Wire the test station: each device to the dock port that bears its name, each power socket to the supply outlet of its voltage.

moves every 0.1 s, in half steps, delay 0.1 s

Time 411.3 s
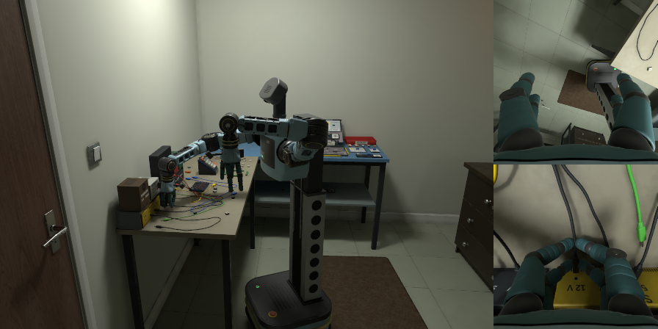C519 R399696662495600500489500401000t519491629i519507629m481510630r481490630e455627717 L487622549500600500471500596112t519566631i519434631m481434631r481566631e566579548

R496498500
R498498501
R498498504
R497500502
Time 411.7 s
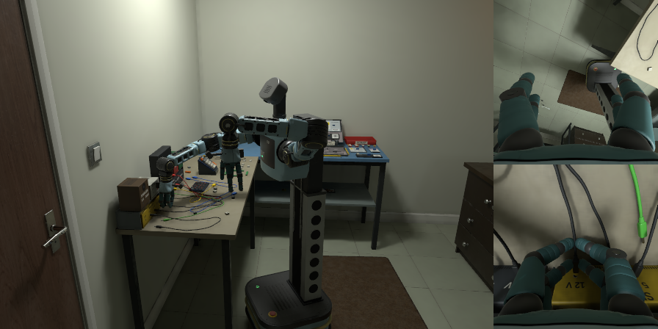C519 R397696662495600500489500401000t519491629i519507629m481510630r481490630e455627715 L487622549500600500471500596112t519566631i519434631m481434631r481566631e566579548

R495500503499500503500
R494502501
R494502501500500504500
R490502504
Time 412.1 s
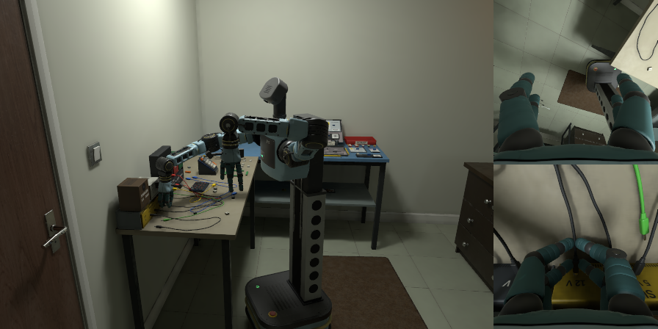C519 R396696662494600500489499401000t519491629i519507629m481510630r481490630e455627714 L487622549500600500471500596112t519566631i519434631m481434631r481566631e566579548

R488502503501500506500
R486502504
R483502503
R483502503
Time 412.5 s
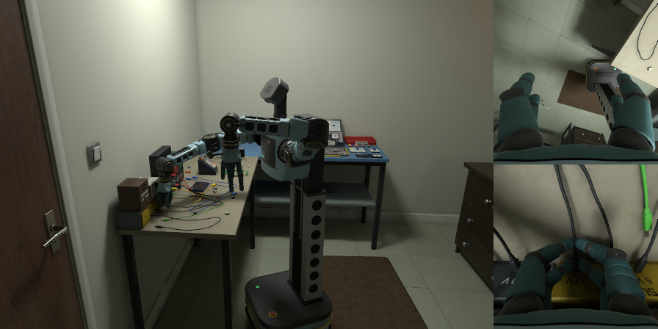C519 R394697662492600501489500401000t519491629i519507629m481510630r481490630e455628713 L487622549500600500471500596112t519566631i519434631m481434631r481566631e566579548

R483500503m500458464
R482500504
Ri500460463r500543463
hold
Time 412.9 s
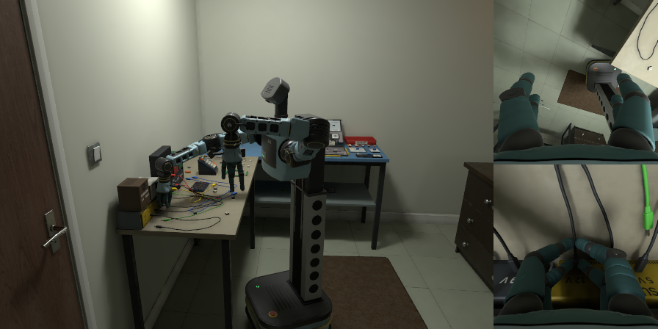C519 R394697662493600501489500401000t519491629i519507629m481509630r481490630e456628710 L488622549500600500471500596112t519566631i519434631m481434631r481566631e565579548

hold
R501500502i500460464r500542464
R515500498498500501500t500522487i500468476m500466476r500535476
R518500498t500507497i500488494m500486493r500515493
